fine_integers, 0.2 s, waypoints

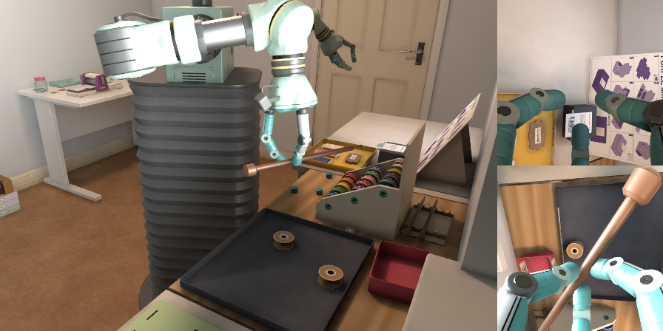R 297 -587 325, 10 -12 -99, -49 86 -15, 15, tips 0 -9 147, 15 11 147, -15 11 148. L 538 368 358, 68 18 -71, 68 18 71, 33, tips 0 25 146, 21 -12 147, -22 -12 147. Base. Camera 268 -1273 594, -7 92 -39, 100 8 1
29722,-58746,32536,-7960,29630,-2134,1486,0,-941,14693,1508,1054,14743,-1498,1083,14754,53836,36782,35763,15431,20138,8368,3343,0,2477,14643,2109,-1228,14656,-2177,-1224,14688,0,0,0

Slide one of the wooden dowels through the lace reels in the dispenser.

30911,-58256,31100,-8575,29341,-2370,24,0,756,13702,1024,-170,14286,-998,-49,14321,53789,36763,35800,15426,20134,8363,3340,0,2480,14682,2133,-1253,14667,-2120,-1250,14696,-7,-4,-4
